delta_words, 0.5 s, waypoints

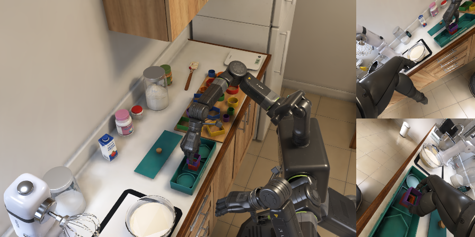R -6 1255 1059, 0 100 0, -43 0 -90, 29, tips 15 17 124, 15 76 125, 6 45 62, -10 42 56, -22 42 51. L 132 1048 639, 0 100 0, 90 0 -43, 96, tips 15 12 123, 21 -106 124, 4 -106 125, -13 -107 122, -28 -104 102. Base. Camera 1331, -4 69 73, 100 6 0

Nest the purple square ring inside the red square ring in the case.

R down 13 close 16t501515498i502486498m500500500r500500500l501499500 L right 0 B500500500
